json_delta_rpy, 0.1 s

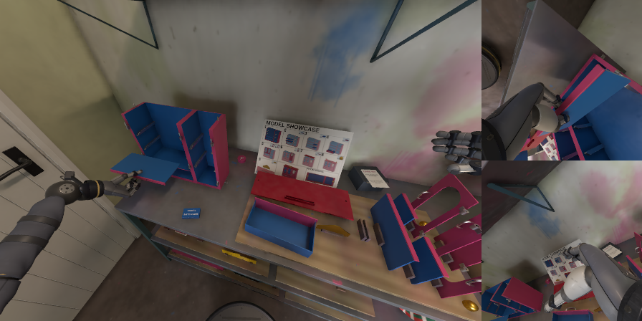R 366 -368 1311, 53 78 -33, 82 -57 -4, 96, tips 15 -12 123, 21 106 124, 4 106 125, -13 107 122, -28 104 102. L 574 431 999, 79 -61 3, -4 1 100, 0, tips 16 -38 124, 24 -50 125, 9 -51 125, -10 -43 56, -22 -42 51. Base. Camera 134 2 1494, 73 2 -68, 3 -100 0

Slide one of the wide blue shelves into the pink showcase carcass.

{"left": {"position": {"x": 3.2, "y": -0.2, "z": 0.2}, "middle": {"middle_x": 0.9, "middle_y": -0.8, "middle_z": 0.8}}}
